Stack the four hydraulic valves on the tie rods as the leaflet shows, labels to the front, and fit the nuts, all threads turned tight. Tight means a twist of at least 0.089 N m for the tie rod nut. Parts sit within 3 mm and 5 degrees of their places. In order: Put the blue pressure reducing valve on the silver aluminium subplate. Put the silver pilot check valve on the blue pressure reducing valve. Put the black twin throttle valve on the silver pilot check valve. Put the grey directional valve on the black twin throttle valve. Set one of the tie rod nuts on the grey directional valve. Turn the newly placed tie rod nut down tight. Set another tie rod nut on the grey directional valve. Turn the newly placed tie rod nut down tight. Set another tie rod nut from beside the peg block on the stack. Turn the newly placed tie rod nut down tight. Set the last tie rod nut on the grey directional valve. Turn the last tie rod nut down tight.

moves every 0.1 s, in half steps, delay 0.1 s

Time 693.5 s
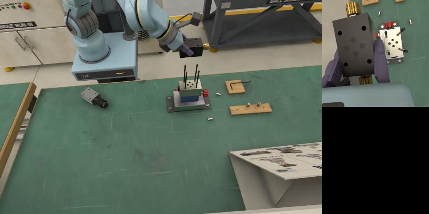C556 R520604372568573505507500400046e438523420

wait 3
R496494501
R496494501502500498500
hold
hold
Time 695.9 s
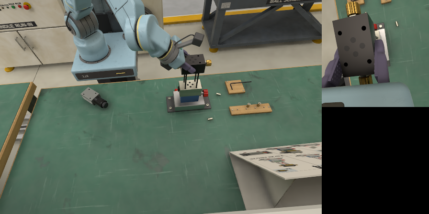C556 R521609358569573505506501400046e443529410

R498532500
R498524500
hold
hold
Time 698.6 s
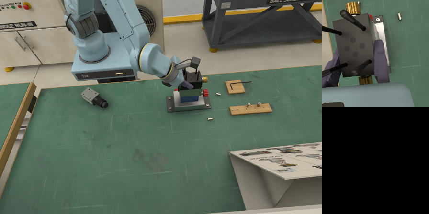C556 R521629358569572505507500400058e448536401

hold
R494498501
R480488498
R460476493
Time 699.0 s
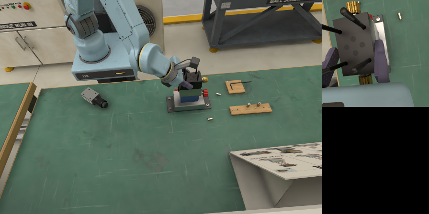C556 R519628357569572505506500400060e447535402

R433464496
R416460500497494503506
R406470510484472517500
R406488518471450529500
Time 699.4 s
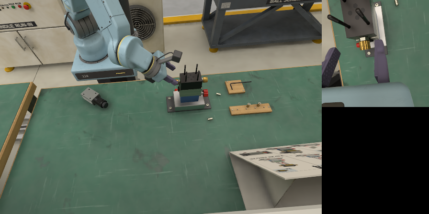C556 R502621358565576507516496401066e437528407

R409502521468438534500
R409508523472432535500
R407514525477428532500
R407520525481426531500
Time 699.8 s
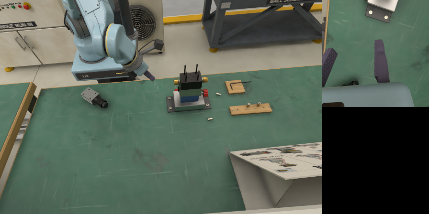C556 R479622363536592516568486428066e431524411

R404526526487422530500
R402530526494422529500
R402534526500422527500
R404538526505420524500
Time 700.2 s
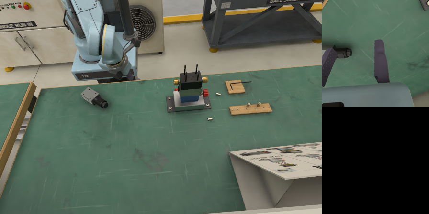C556 R461628368509597524596498472066e429524411

R404538526511420523500
R404536526518422522500
R407534525524422520500
R411536523531424517500
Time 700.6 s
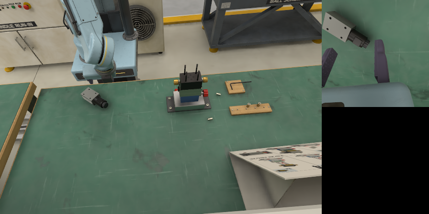C556 R440635374478592532594512531066e429526406

R418542521535426516500
R433548518538430514500
R457552511538442512500e543546446
R478548505533456509500e546548449
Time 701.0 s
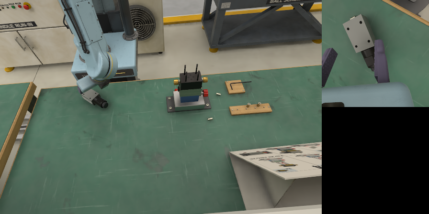C556 R425645378452579538566504575066e434533395

R493530503517476506500e527530469
hold
R500500502500498500500
hold
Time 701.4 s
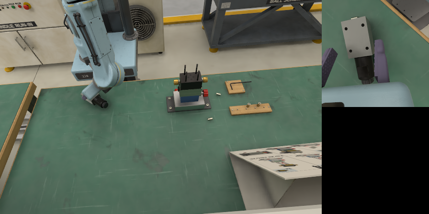C556 R424649378446574539558500582066e438537392

hold
R494518499500500500494
R488534499
R486538499
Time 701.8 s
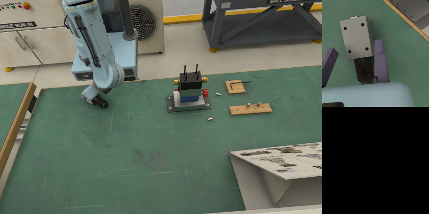C556 R423653378445574539557500582060e439539389

R488534499
R493530496
R495526497
R497514497
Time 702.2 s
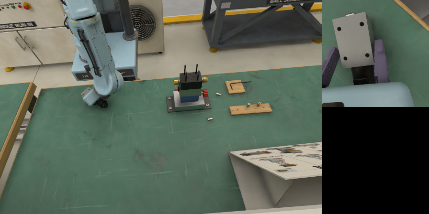C556 R421660378445574539557499582060e440544384

hold
hold
R500500500500500500460
R500500500500500500460
R500500500500500500460
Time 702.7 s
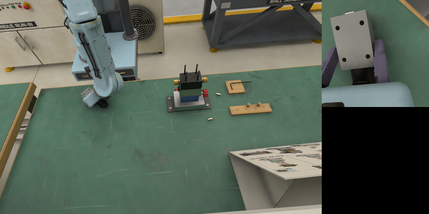C556 R421660377445574539557500582049e440544384

R500500500500500500460
R500500500500500500490
R500500500500500500490
R500500500500500500490
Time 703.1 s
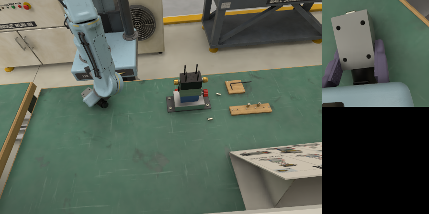C556 R421660377445574538557500582046e440544384

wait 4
R505480503500516500500
R512458503500532500500
R528440502500544500500
R549428500500550502500
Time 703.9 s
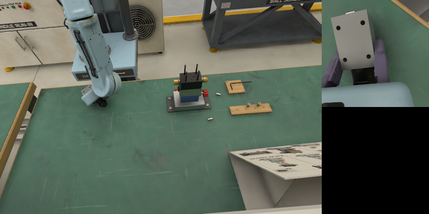C556 R423655378452574547569499572046e436541386

R566430500500552502500
R572436499500552500500
R572442497500552500500
R574442498500554500500
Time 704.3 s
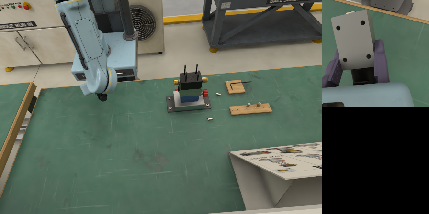C556 R437641378474574561592499540046e432536391

R576442498500554500500
R572444497500552502500
R575442496500554502500
R574440498502554500500
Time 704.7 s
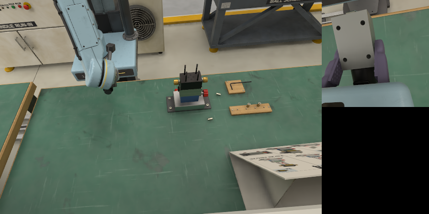C556 R453630378500575567600500501046e431532396

R573442495502552500500
R573442493500554500500
R575442494500554500500
R575444494502552500500
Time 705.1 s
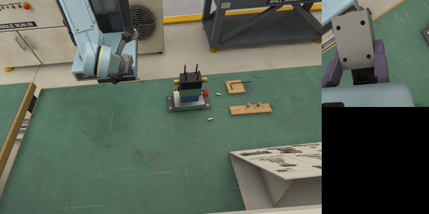C556 R469619377526575561592499461046e430527404

R575448494502552500500
R577454494502554500500
R577462492502552500500
R582466491502554500500
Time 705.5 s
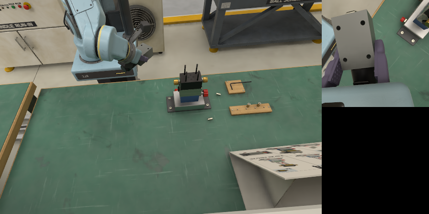C556 R488609375550574544566500425046e431524412

R582472491500554500500
R583478494500552500500
R584484492502552500500
R582488491502552500500e530502529
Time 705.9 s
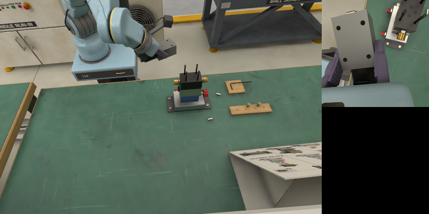C556 R504606373562575524537500407046e435523418

R571488493502546498500
R556488496502534498500
R529488496502520498500
hold
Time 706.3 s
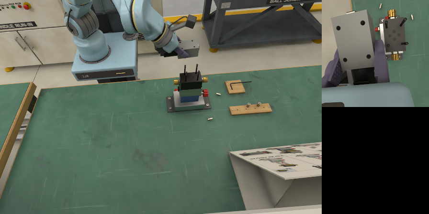C556 R519606372566575505507500400046e440524423

hold
hold
R500496482
R500496461502500500500
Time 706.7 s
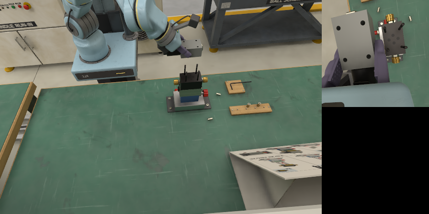C556 R519605371566575504506500400046e441524422

R500498443502500502500
R501498441
R500504455
R499510475
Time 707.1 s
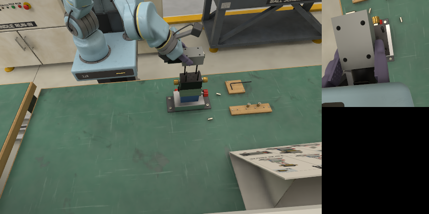C556 R519606359565575504506500400046e445528415

R500510492
R498506498
R498504502
R498502502
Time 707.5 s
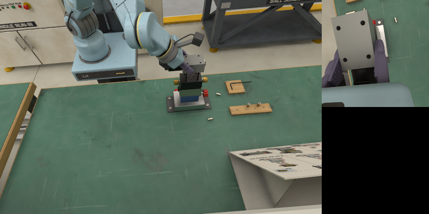C556 R519609357566575504506500400046e446529413

R498502502
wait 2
R498504500
R498504498
R500504498
